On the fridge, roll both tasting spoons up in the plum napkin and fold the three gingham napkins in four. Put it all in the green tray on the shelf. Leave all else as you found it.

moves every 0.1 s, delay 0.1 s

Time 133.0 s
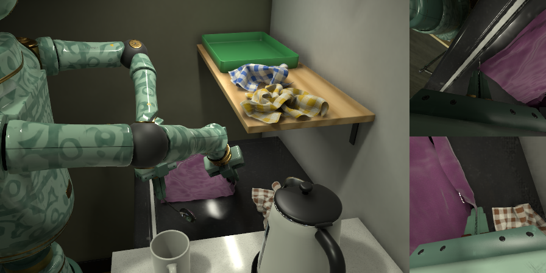C529 R521663470535586537593462499001e470585392 L465665450509599488582500558002e442576517

L501496502500506500500
hold
hold
hold
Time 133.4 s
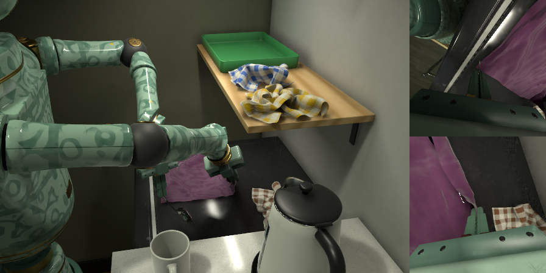C529 R521663470535586537593462499001e470585392 L465664451508599488585500553002e442575518

L501496506500502500500
L502493513500504500500
L504490521500506500500
R500499500 L506488527500507500500
L507488529499508500500
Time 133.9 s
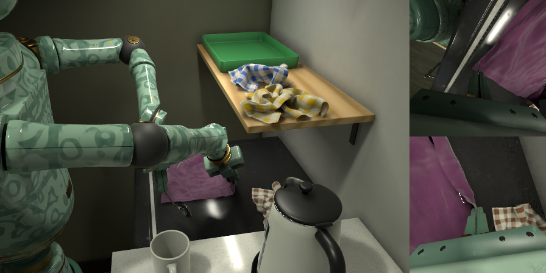C529 R521663470535586537593462499001e470585392 L467661457507599487588500548002e438572524

R501499500 L507490528499507500500
L509492527500507499500e487492516
L510493527500506499500
R500499500 L510494525500506500500
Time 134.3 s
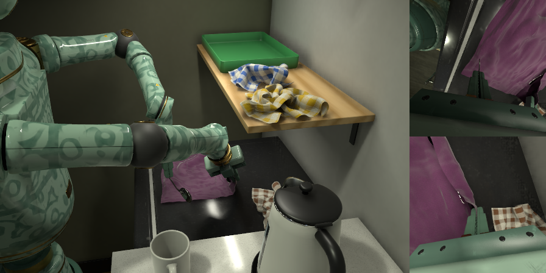C529 R521663470535586537593462499001e470586392 L471657469506599486593500538002e432570532

R501499500 L511496525500505500500
L513497525500505500500
R501499500 L513498524500505499500
R502498500 L513500523500504499500
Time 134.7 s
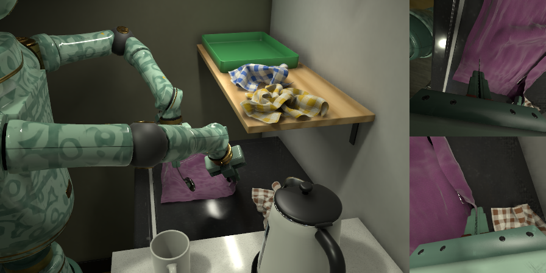C529 R522663471535586537593462499001e469586392 L476656479505599485595500531002e429570536

R502498500 L514502523500504499500
R502498500 L516504524500504499500
R502498501 L517506524500503498500
R502497501 L518508523500503498500
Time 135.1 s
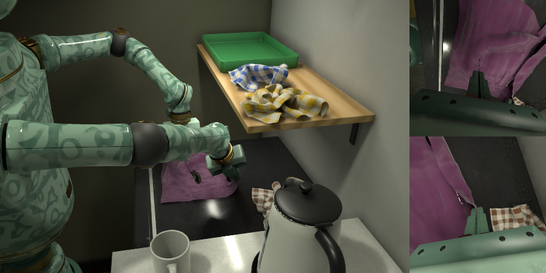C529 R523662471535586537593462499001e469586393 L482657489505599484597499525002e427573537

R502497501 L519509522500503498500
R503497500 L520510520500503498500
L521511518
R502499500 L522510515500501499500
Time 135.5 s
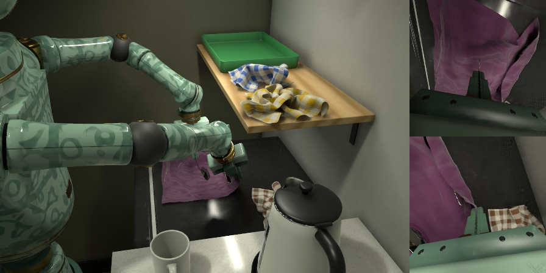C529 R524661471535586537593462499001e469586394 L491661498506598483598497521002e429577535

L522510513
R501499500 L522509510
L519508507
L515505504
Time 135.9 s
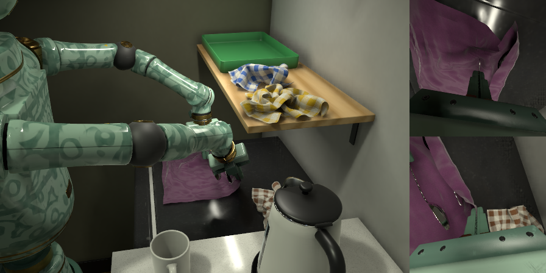C529 R524661471535586537593462499001e469586394 L500666503506598483598497520002e433583529

L510504503
L505502502
hold
L500499500
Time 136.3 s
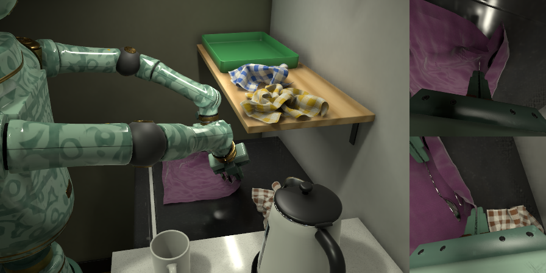C529 R524661471535586537593462499001e469586394 L504668504507598483598497520002e435584526

hold
hold
L502500500
L504501501
L505501500
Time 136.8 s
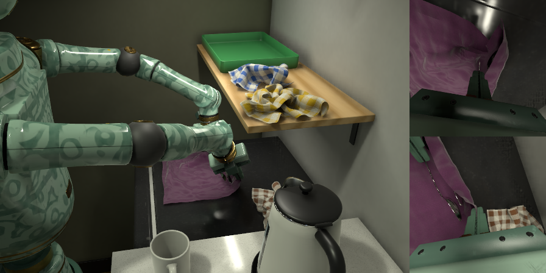C529 R524661471535586537593462499001e469586394 L504668505507598484598497520002e436585525

L505501500500500500510
R500499500 L503500500500500500507
hold
L500499500500500499505
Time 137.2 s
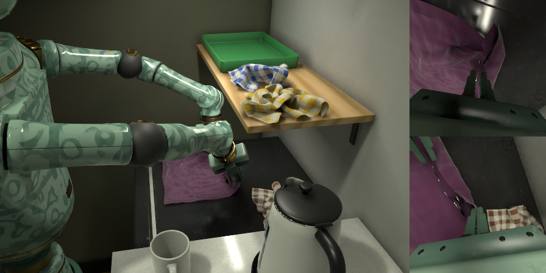C529 R525661471535586537593462499001e468586394 L506668505507598484598497520007e437586523

hold
hold
L500499500500500500506
hold
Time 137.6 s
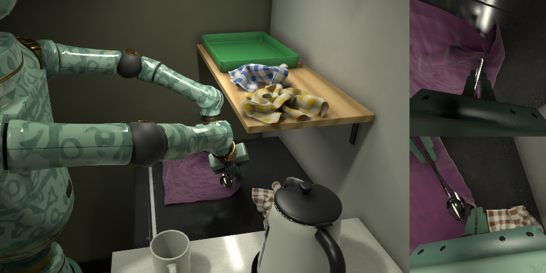C529 R524661471535586537593462499001e468586394 L506668505507598484598496520018e437586523

hold
hold
L495494500500500500504e498492506
L490488500500500500508
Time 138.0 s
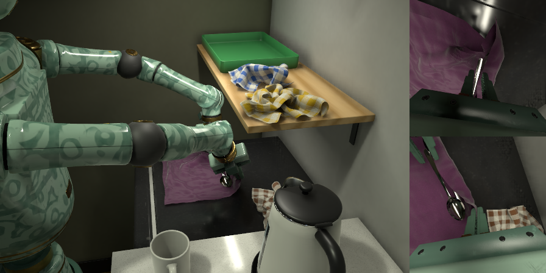C529 R525661471535586537593462499001e468586394 L506667505507598484598496520022e436585524

L484484502
L480483503501500500504
L476484504502500501500
L474485505504500501503
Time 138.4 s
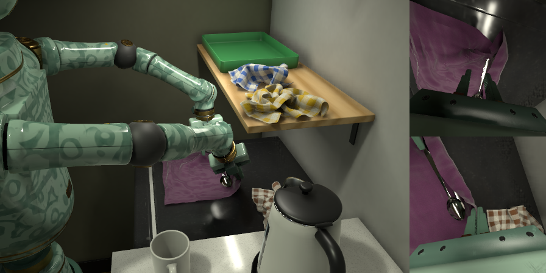C529 R524661471535586537593462499001e468586394 L498661506507599485598496520030e430578533

L473487506506499500500
L471489507507499500500
L472492508507499501500
L475495508507499501503e488487510
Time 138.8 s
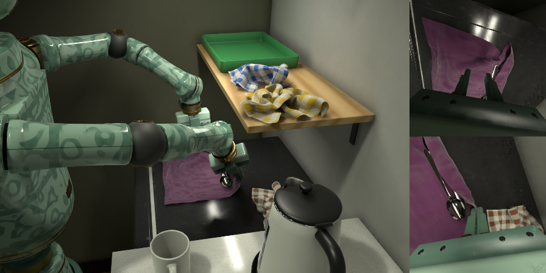C529 R524661471535586537593462499001e468586394 L487656509508600494598494521033e423572540

L480497507506500501500
L485498505505500501500
hold
hold
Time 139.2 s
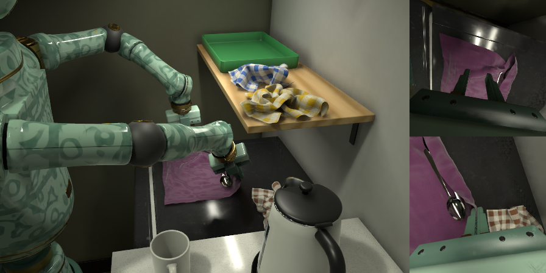C529 R524661471535586537593462499001e468586394 L481655511507600501598493521036e420569543

L500500500
hold
hold
R496499499 L499499500
R492500498
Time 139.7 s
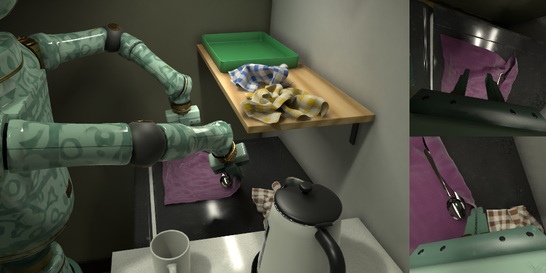C529 R524661471535586537593462499001e469586394 L481656511507600501598493521036e421569543

R487500497
R484500497
R483501496
R483502497
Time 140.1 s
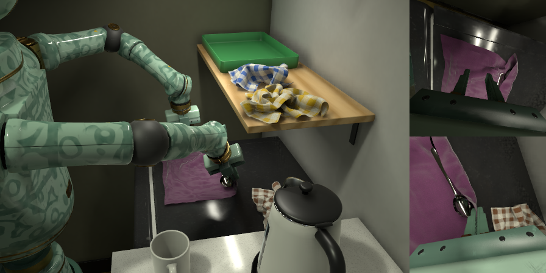C529 R519662470536586537592462499001e471583390 L480656511507600501598493521036e420569543

R484504496
R484505497
R485505497
R487505497
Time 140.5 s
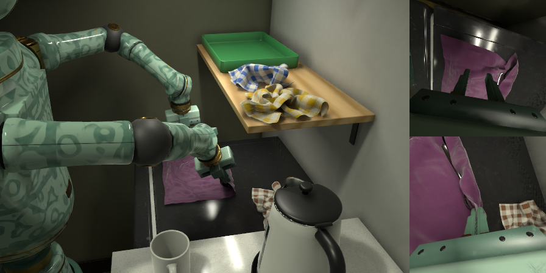C529 R512663469535586537593462499001e472581387 L480656511507600501598493521036e420569543

R490504498
R493503498500500500510
R496501499500500500506
hold
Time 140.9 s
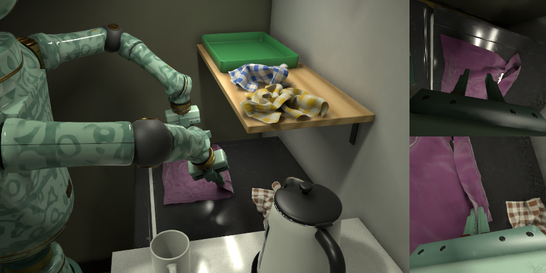C529 R509665468535586537593462499011e473582386 L480656511507600501598493521036e420569543

R498499500500500500505
hold
hold
R499500500500500500505
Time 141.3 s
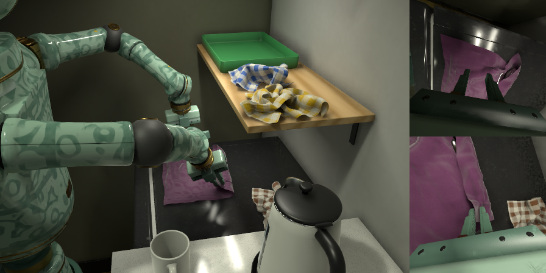C529 R508665468535586537593462499010e473581386 L480656511507600501598493521036e420569543

hold
hold
R499499499
hold
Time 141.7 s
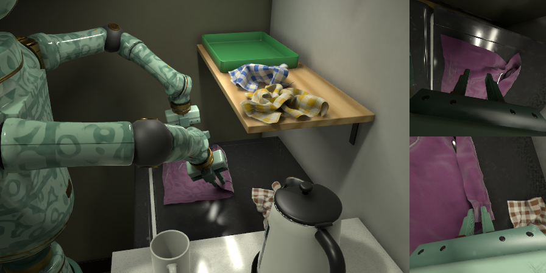C529 R508665468535586537593462499015e473581386 L480656511507600501598493521036e420569543

hold
hold
R494499499
R487499498500500500505e502493499
R481498497
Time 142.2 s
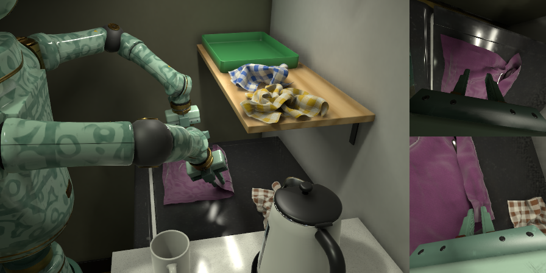C529 R506665467535586537593462499017e473580386 L481656511507600501598493521036e420569543

R477498497500500500505
R475496497500500502500
R474495498499499504505
R473493499498498508500
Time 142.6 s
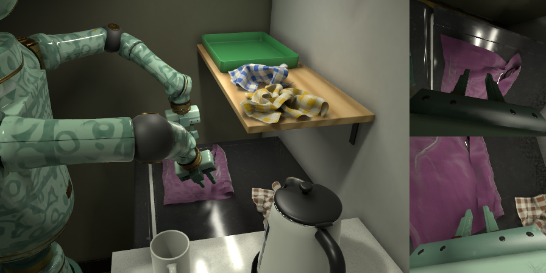C529 R497664466534587537593464499031e474577384 L480655511507600501598493521036e420569543

R473492501497496510503
R475492501496496512500
R478492501496497512500
R483493501497497510500
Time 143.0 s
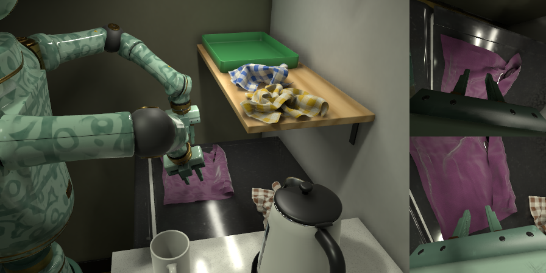C529 R486661466519592534597478505033e474574384 L480656511507600501598493521036e420569543

R488494501498498508500
R494497500
R498499500500499502503
R499500500
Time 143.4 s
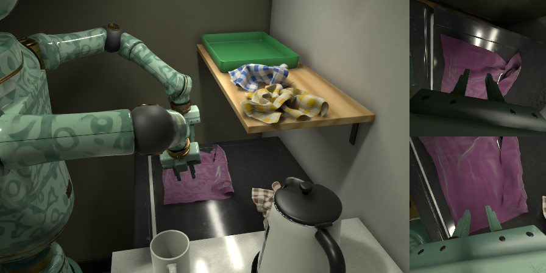C529 R482659467510594532599487508033e474574384 L480656511507600501598493521036e420569543

hold
hold
hold
R495499498500499502500 L494501499503500501500
R490500497500498504497 L487504497506499504500
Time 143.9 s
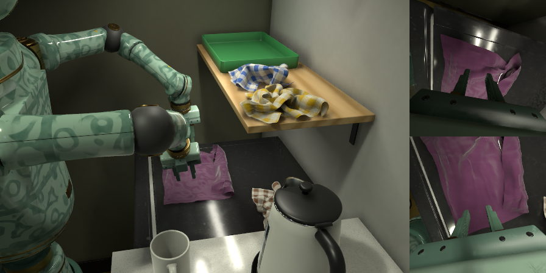C529 R482659467509594532599487509036e475574384 L480656511507600501598493521036e421569543

R486502496499498506500 L481507496509499506500
R484504495499497507500 L478509496510499507500
R484505495499497506500 L479512496509500506500
R485506496499498505500 L481513497507500504500
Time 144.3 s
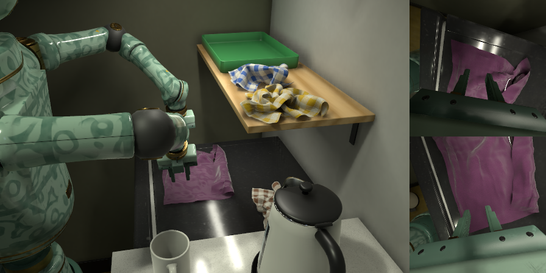C529 R476660465500595531599496512033e475576383 L472659510499599514598498521036e424568540

R487508497 L484515497504500503500
R489510497500499502500 L486516498502500502500
R491513498 L489517498501500501500
R493515498 L492515499
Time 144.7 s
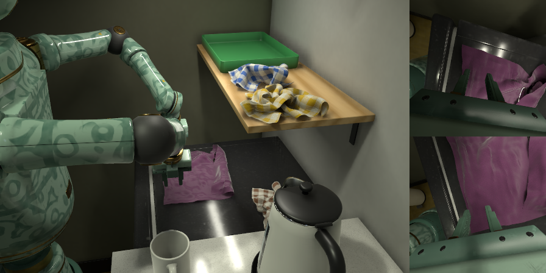C529 R471664464495595531599500514033e475579382 L466665509495598520598501521036e425571539

R495514499 L494513499
R497511499 L497509500
R498506499 L498505500
hold
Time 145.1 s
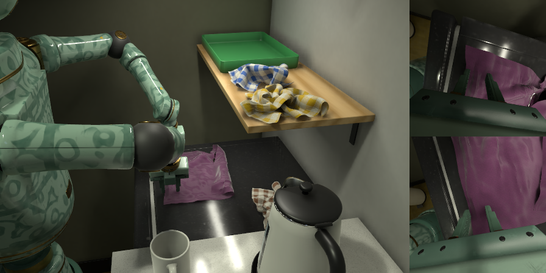C529 R469669464495595531599501514033e474582383 L464670509495598520598501521036e425574539

hold
hold
R500501500 L500501500
R501503500 L500503500
R500504500 L500504499
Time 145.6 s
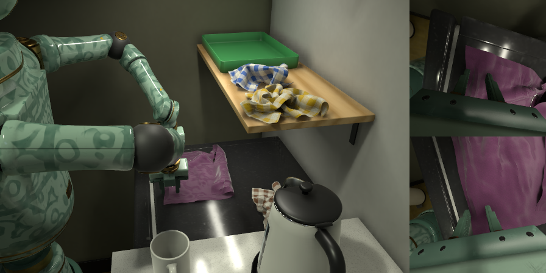C529 R470670464495595531599500514033e474582383 L464671509495598520598501521036e425574539

R500503500 L500503499
R500502500 L499502500500500500497
L499501500
hold
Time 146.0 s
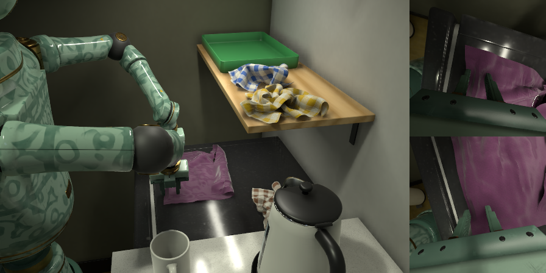C529 R470671464495595531599501514033e474583383 L464672509495598520598501521033e425575538

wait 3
L500502500500500500503
R500502500
hold
L499502501500500500497
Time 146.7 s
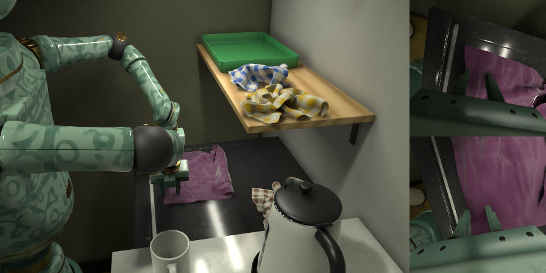C529 R470671464495595531599501514033e474583383 L464672509495598520598501521036e426575538

hold
hold
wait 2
R501502500500500499493 L500502501500499500494
R501502500500500499490 L501502501500499500490
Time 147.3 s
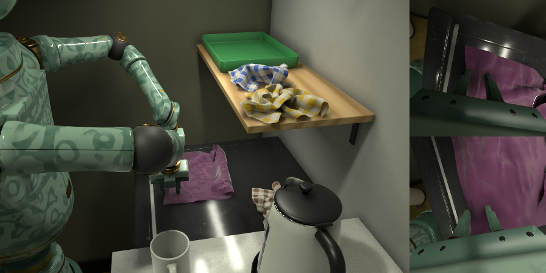C529 R470671464495595531599500514033e474583383 L464672509495598520598501521027e425575538

R502502500500500500490 L501502501500500499493
L501502501500500499490
R502502500 L501502501500500500500
L501502501500500500495
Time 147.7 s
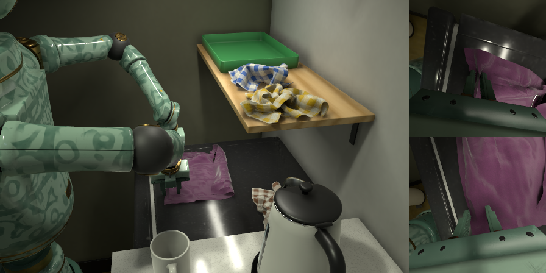C529 R470671464495595531599500514027e474583383 L465672509495598520598500521013e425575538

R502502500499500500490 L502502501
R502502500499500500490 L501502501501500500495
R502502500500500500493 L501502500
R502502500500500500493 L501502500500500500500
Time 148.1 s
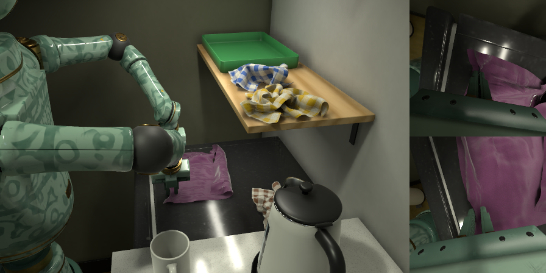C529 R471671464495595531599500514005e473583383 L465672509495598520598500521002e426575538

R501502500500500500495
hold
L500502501
hold
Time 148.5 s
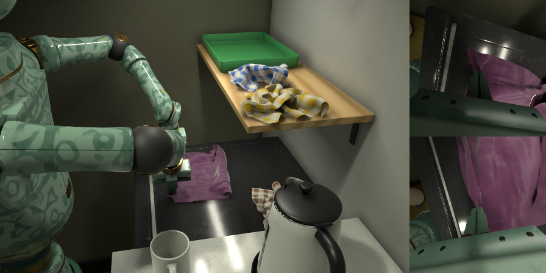C529 R471671464495595531599501514002e473583383 L466672509495598520598501521002e426575538

hold
R498497499 L498496501497500499500
R495491498 L494489500495500498500e486491512
R488487497 L487484498495500498500e483488514
R480484496 L479483497497500499500e483489513
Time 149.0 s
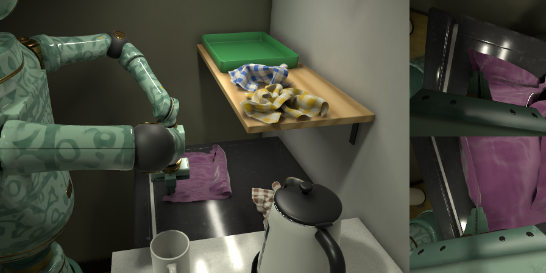C529 R469668463495595531599500514002e474580383 L463668509497599515598499521002e422572542

R475485495 L474485495e484489512
R476486495e502485500 L475485495
R487485497500500500500 L486483498
R498481500500500499500 L497479500500500500500
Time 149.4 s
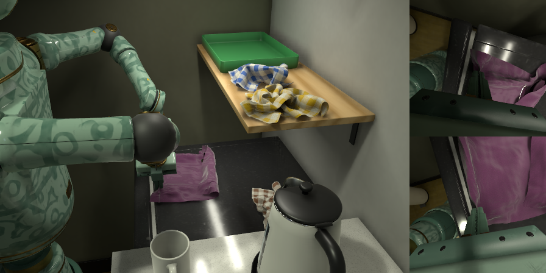C529 R460662462496595531599500514002e475574382 L454661507498599513598499521002e416568546

R507477501500501498500 L507475502501500498500
R512474502501501497500 L513472503501501497500
R515474503501501496500 L517471504501501496500
R517475504500501495500 L519472505501500495500
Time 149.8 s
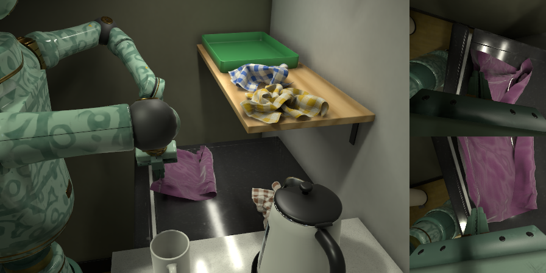C529 R465652462500595532599496513002e476567381 L459650508502599514598495520002e414562547

R519478504500502494500 L520476505502500494500
R520481504501502494500 L522479505502501493500
R522484504501503493500 L524482505503502491500
R525485505501503491500 L526485506503502489500
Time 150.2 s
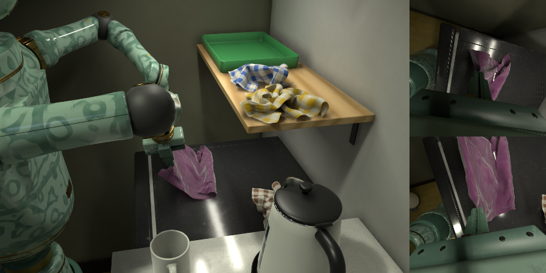C529 R473644464509594532599487510002e475561381 L468642510512598516597485519002e413559547

R528486506502503489500 L529486507503501487500
R529487507502504489500 L532487508503501486500
R529490506502504489500 L532489507504502485500
R530492506501504489500 L532491506504503485500
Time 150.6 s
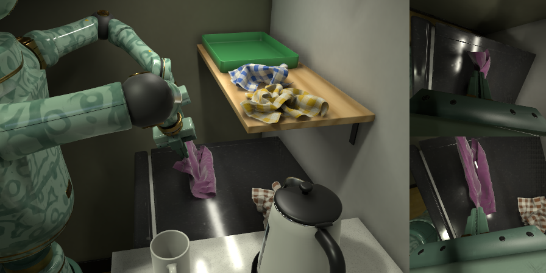C529 R485639467525591534596472504002e475558383 L481636513531593520593466516002e414559546

R529496506501503489500 L531495507503502487500
R528499505501503490500 L530499507503502488500
R528504505502503490500 L530504507503502488500e509507495
R528507505502504490500 L531507506503502488500
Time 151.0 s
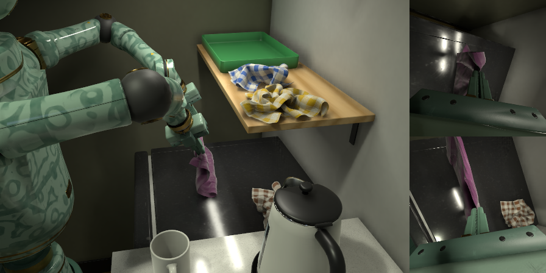C529 R497638469539586534591459500002e474558386 L494636516547585522586450511002e416562545

R527510505501503491500 L530510506502501489500
R526512505501503492500 L528512506502501490500
R525515504501502493500 L526515506502501492500
R522516503500502495500 L524516505501501494500
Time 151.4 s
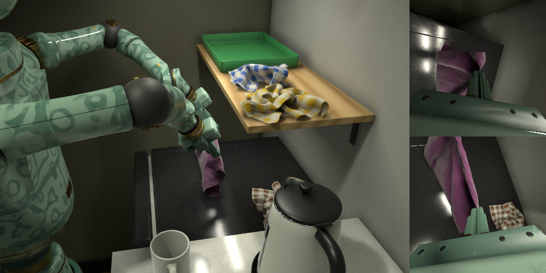C529 R509643472550580534586449495002e473564390 L506641518558578524579439508002e421568542

R520518503500501498500 L522518505
R518519502500500500500 L520520505500500500500
R516522502500499502500 L517523504500499503500
R515525501499499503500 L516525503500499505500
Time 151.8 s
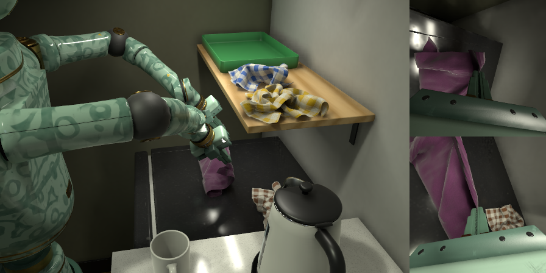C529 R517651473550580534586448495002e471573393 L515649520559578523578438508002e427573537

R512526500499499504500 L512527503499499506500
R509526500499499504500 L509528503499499506500
R506524500500499503500 L506527502499499505500
R503521499500499503500 L503523502499499504500
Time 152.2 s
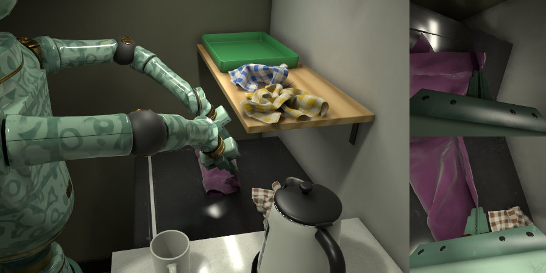C529 R521661474545583534588453497002e468584397 L520660520552582522583445510002e433579530

R501516498 L501518502
R500512499499500502500 L500513501
R499507499 L499507502501499501500e504501495
hold
